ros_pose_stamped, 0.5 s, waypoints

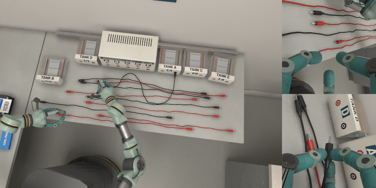R 709 16 77, 60 63 -49, 80 -46 38, 9, tips 0 -12 146, 9 5 146, -12 8 146. L 477 144 131, 48 -60 -64, 41 -50 77, 26, tips 0 21 147, 18 -10 147, -18 -10 146. Base. Camera 427 -304 1242, 24 7 -97, 29 -96 0
right_pose: {position: {x: 0.7085, y: 0.0160, z: 0.0766}, orientation: {x: -0.697, y: -0.509, z: -0.496, w: 0.092}}
right_gripper: {position: 0.0088}
right_thumb: {thumb_x: 0.0000, thumb_y: -0.0123, thumb_z: 0.1460}
right_index: {index_x: 0.0094, index_y: 0.0050, index_z: 0.1457}
right_middle: {middle_x: -0.0119, middle_y: 0.0079, middle_z: 0.1461}
left_pose: {position: {x: 0.4771, y: 0.1442, z: 0.1307}, orientation: {x: 0.854, y: 0.303, z: 0.140, w: 0.398}}
left_gripper: {position: 0.0256}
left_thumb: {thumb_x: 0.0000, thumb_y: 0.0207, thumb_z: 0.1467}
left_index: {index_x: 0.0179, index_y: -0.0103, index_z: 0.1467}
left_middle: {middle_x: -0.0183, middle_y: -0.0104, middle_z: 0.1462}
base: {forward: 0.0000, left: 0.0000, turn_left: 0.000}

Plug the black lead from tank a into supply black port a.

right_pose: {position: {x: 0.7620, y: 0.0178, z: 0.0560}, orientation: {x: -0.782, y: -0.309, z: -0.541, w: 0.018}}
right_gripper: {position: 0.0000}
right_thumb: {thumb_x: 0.0000, thumb_y: -0.0012, thumb_z: 0.1409}
right_index: {index_x: -0.0046, index_y: -0.0022, index_z: 0.1377}
right_middle: {middle_x: 0.0022, middle_y: -0.0010, middle_z: 0.1380}
left_pose: {position: {x: 0.4773, y: 0.1442, z: 0.1306}, orientation: {x: 0.854, y: 0.303, z: 0.140, w: 0.398}}
left_gripper: {position: 0.0254}
left_thumb: {thumb_x: 0.0000, thumb_y: 0.0211, thumb_z: 0.1468}
left_index: {index_x: 0.0181, index_y: -0.0105, index_z: 0.1467}
left_middle: {middle_x: -0.0190, middle_y: -0.0110, middle_z: 0.1463}
base: {forward: 0.0001, left: 0.0000, turn_left: 0.000}
